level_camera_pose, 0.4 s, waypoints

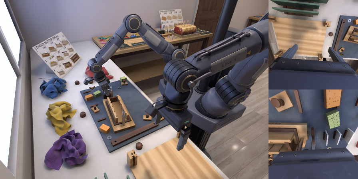R -170 627 829, 21 97 11, -48 0 88, 9. L 121 422 344, 0 100 0, -48 0 88, 110. Base. Camera 1486, 1 58 81, 100 -2 0
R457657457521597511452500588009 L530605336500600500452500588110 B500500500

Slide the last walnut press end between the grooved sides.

R459629455522597510454501589000
